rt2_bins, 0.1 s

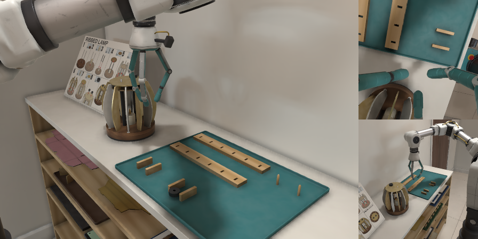R 482 -36 181, 1 1 -100, -97 22 0, 33, tips 0 -23 199, 20 11 199, -20 11 199. Base. Camera 59 -778 478, 54 75 -39, 81 -58 -1

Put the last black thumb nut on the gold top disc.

0 122 109 120 128 128 136 206 128 128 128 128 128 128 128 128 128 128 128 128
